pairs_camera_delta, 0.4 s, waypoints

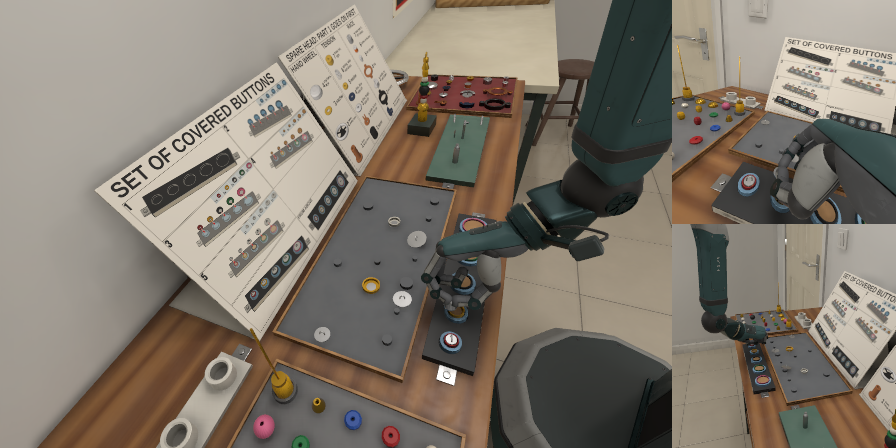R 159 115 482, -21 94 28, -88 -31 35, 0, tips 18 38 106, 20 51 108, 7 43 67. Camera 474, -12 -72 -68

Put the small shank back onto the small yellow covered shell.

position x=+20 y=-8 z=+12 rotation rx=+0.5 ry=+0.1 rz=+1.1 thumb thumb_x=+0 thumb_y=+2 thumb_z=-1 index index_x=+0 index_y=-3 index_z=-2 middle middle_x=+0 middle_y=+0 middle_z=+0
